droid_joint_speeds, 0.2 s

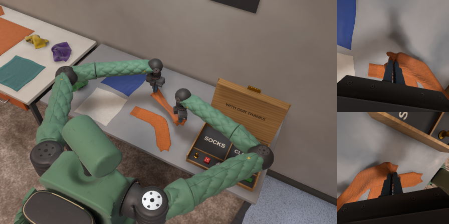R joints 87 42 -90 113 -93 89 -52, 705 -117 927, 0 0 -100, -84 -54 0, 4. L joints 86 34 -88 91 -94 90 -125, 855 121 928, 1 0 -100, -4 -100 0, 4. Torso joints 624. Base. Camera -274 -430 2258, 59 23 -78, 41 -91 4

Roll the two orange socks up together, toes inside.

[0.03, 0.08, 0.02, 0.09, 0.03, 0.03, -0.05, 0.96, 0.02, 0.02, 0.02, 0.10, 0.05, 0.05, 0.14, 0.97, 0.000, 0.000, 0.000, 0.00]
